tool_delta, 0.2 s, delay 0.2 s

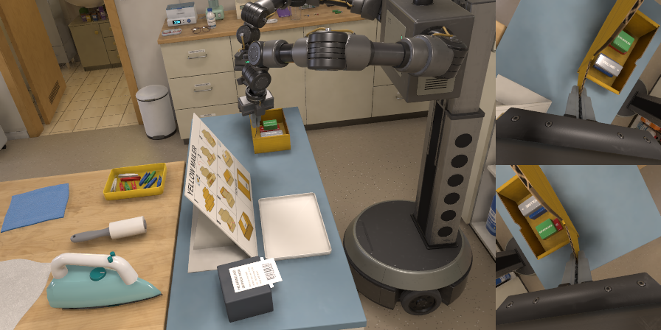R -68 732 1623, -6 95 -29, -97 1 24, 2. L -51 731 1329, -10 95 29, 94 -1 34, 2. Base. Camera 882, -6 56 83, 99 11 0

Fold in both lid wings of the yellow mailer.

R505469505477504555498 L505531504523504445498 B500500500
